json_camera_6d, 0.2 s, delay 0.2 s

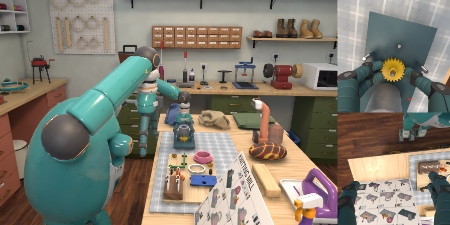R -62 81 804, -1 95 31, 9 -30 95, 126, tips 0 -75 146, 12 74 147, -12 74 147. L 87 142 1570, 0 96 28, -99 4 -13, 38, tips 0 28 145, 12 -28 147, -12 -27 146. Base. Camera 1540, 1 -95 -30
{"right": {"position": [-0.062, 0.081, 0.804], "rotation": [-0.995, -0.034, 0.089, 0.095, -0.305, 0.948], "gripper": 0.126, "thumb": [0.000, -0.075, 0.146], "index": [0.012, 0.074, 0.147], "middle": [-0.012, 0.074, 0.147]}, "left": {"position": [0.087, 0.142, 1.570], "rotation": [0.138, 0.273, -0.952, -0.990, 0.040, -0.132], "gripper": 0.038, "thumb": [0.000, 0.028, 0.145], "index": [0.012, -0.028, 0.147], "middle": [-0.012, -0.027, 0.146]}, "base": [0.000, 0.000, 0.000]}

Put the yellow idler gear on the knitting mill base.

{"right": {"position": [-0.062, 0.081, 0.804], "rotation": [-0.995, -0.034, 0.089, 0.095, -0.305, 0.948], "gripper": 0.126, "thumb": [0.000, -0.075, 0.146], "index": [0.012, 0.074, 0.147], "middle": [-0.012, 0.074, 0.147]}, "left": {"position": [0.087, 0.139, 1.570], "rotation": [0.138, 0.272, -0.952, -0.990, 0.040, -0.132], "gripper": 0.045, "thumb": [0.000, 0.031, 0.145], "index": [0.012, -0.031, 0.147], "middle": [-0.012, -0.030, 0.146]}, "base": [0.000, 0.000, 0.000]}
